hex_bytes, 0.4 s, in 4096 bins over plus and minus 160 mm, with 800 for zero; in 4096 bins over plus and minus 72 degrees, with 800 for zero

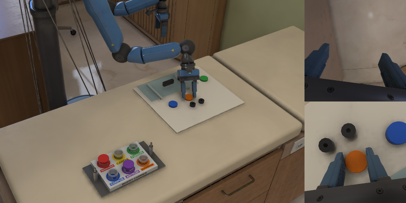R 216 1116 1413, 9 87 -49, -99 0 -17, 41. L 91 1109 2012, 0 100 0, -30 0 95, 94. Base. Camera 1925, 2 63 77, 100 -4 0

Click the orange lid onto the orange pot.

A4093F7837EF813813AC7800800800800800800000800800800
